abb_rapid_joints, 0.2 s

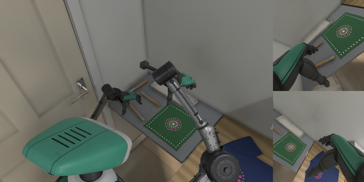R joints 115 23 -55 94 69 -115 60, 489 -53 433, 0 0 -100, 100 0 0, 96, tips 15 -12 123, 21 106 124, 4 106 125, -13 107 122, -28 104 102. L joints 31 25 -1 127 31 -106 9, 487 230 141, 0 1 -100, -98 20 1, 96, tips 15 12 123, 21 -106 124, 4 -106 125, -13 -107 122, -28 -104 102. Torso joints 196. Base. Camera -34 -367 1090, 48 50 -72, 64 -76 -10
T_ROB_R: MoveAbsJ [115.3,23.1,-55.4,93.9,69.3,-115.3,59.8], vmax, fine, tool0;
T_ROB_R: g_MoveTo 96.0;
T_ROB_R: Set_thumb [14.9,-12.0,123.1];
T_ROB_R: Set_index [21.1,105.6,124.2];
T_ROB_R: Set_middle [3.9,106.3,125.3];
T_ROB_R: Set_ring [-12.5,106.7,121.6];
T_ROB_R: Set_little [-28.1,104.4,102.2];
T_ROB_L: MoveAbsJ [31.3,24.9,-1.3,126.7,31.2,-105.9,8.8], vmax, fine, tool0;
T_ROB_L: g_MoveTo 96.0;
T_ROB_L: Set_thumb [15.1,12.0,123.1];
T_ROB_L: Set_index [21.1,-105.7,124.2];
T_ROB_L: Set_middle [4.0,-106.2,125.3];
T_ROB_L: Set_ring [-12.5,-106.9,121.5];
T_ROB_L: Set_little [-28.1,-104.4,102.2];
Set_torso [195.9];
Set_base [0.0,0.0,0.0];

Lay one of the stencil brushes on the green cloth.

T_ROB_R: MoveAbsJ [115.2,23.1,-55.4,93.6,69.2,-115.1,59.6], vmax, fine, tool0;
T_ROB_L: MoveAbsJ [31.5,24.9,-1.5,126.4,31.1,-105.8,8.8], vmax, fine, tool0;
Set_base [22.3,11.4,-2.0];
